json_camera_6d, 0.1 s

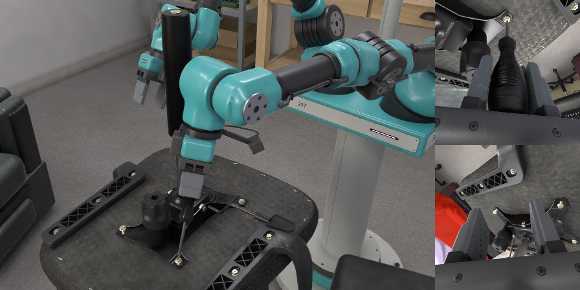R -166 -109 1078, -33 93 17, 73 14 67, 49. L -46 71 798, -19 90 39, -5 39 -92, 34. Camera 1450, 0 -85 -53
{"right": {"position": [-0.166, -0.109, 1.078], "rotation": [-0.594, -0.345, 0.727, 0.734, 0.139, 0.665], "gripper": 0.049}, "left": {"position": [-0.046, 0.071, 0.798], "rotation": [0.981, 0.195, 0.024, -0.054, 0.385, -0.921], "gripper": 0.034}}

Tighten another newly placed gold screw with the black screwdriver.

{"right": {"position": [-0.166, -0.109, 1.078], "rotation": [-0.594, -0.345, 0.727, 0.734, 0.139, 0.665], "gripper": 0.049}, "left": {"position": [-0.046, 0.072, 0.798], "rotation": [0.932, 0.036, 0.360, 0.311, 0.428, -0.849], "gripper": 0.000}}
